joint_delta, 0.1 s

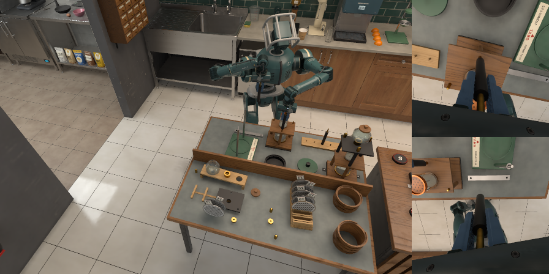R joints 124 54 -83 120 126 -108 88, 310 -204 422, 1 0 -100, -26 -97 0, 18. L joints 106 0 -98 72 -73 87 -136, 467 -69 280, 1 -1 -100, -45 -89 0, 18. Torso joints 398. Base. Camera 1648 -740 1480, -68 8 -73, 17 98 -5

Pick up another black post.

R500500500500500500500482 L491500494504492490503482 B500500500
